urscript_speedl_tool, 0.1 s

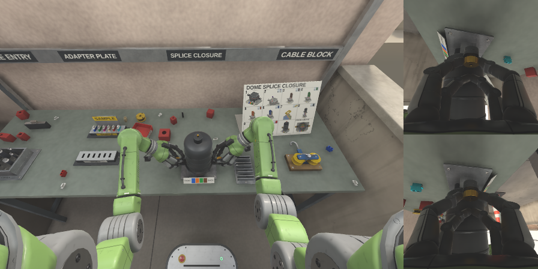R 74 696 399, -63 76 -12, 18 0 -98, 26, tips 18 -21 147, 18 21 146, -18 8 147, -18 -6 148. L -104 698 400, 63 76 12, -19 1 98, 21, tips 19 19 145, 18 -18 146, -18 -5 145, -18 4 146. Base. Head 0 52. Camera 1600, 0 79 61, 100 0 0

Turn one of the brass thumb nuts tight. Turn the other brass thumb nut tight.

speedl(in_tool([0.001, -0.010, 0.002, 0.45, 0.00, 0.54]), a=5) # right
rq_move(240) # right
set_thumb([0.000, 0.092, -0.046]) # right
set_index([0.000, -0.132, -0.071]) # right
set_middle([0.000, -0.126, -0.089]) # right
set_ring([0.000, 0.125, -0.094]) # right
speedl(in_tool([0.003, -0.002, -0.003, 0.37, -0.01, 0.49]), a=5) # left
rq_move(242) # left
set_thumb([0.000, 0.000, 0.000]) # left
set_index([0.000, 0.000, 0.000]) # left
set_middle([0.000, 0.000, 0.000]) # left
set_ring([0.000, 0.000, 0.000]) # left
set_base([0.000, 0.000, 0.00])
set_head([0.00, 0.00])
